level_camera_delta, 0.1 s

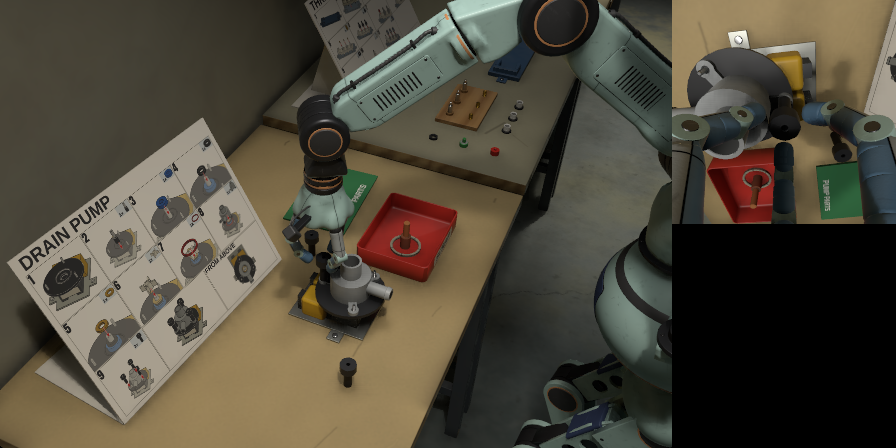R -16 858 915, 0 100 0, -48 0 88, 35, tips 0 -26 146, 22 13 147, -22 13 147. Base. Camera 976, 0 65 76, 100 -1 0

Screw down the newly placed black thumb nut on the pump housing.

R500507500500500500501t500500500i500500500m500500500 B500500500
